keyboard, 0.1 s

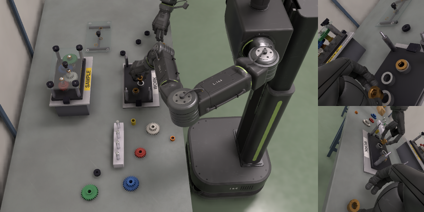R 21 1104 1220, 0 100 0, -45 0 -89, 35, tips 12 16 105, 20 63 105, 5 63 105, -8 34 56, -18 33 50. L -74 1102 970, 0 100 0, 96 0 -29, 17, tips 12 -25 104, 21 -54 105, 5 -55 106, -9 -36 47, -18 -35 43. Base. Camera 1173, 0 80 60, 100 0 0

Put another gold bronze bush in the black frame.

L> f5 q4 j1 x15
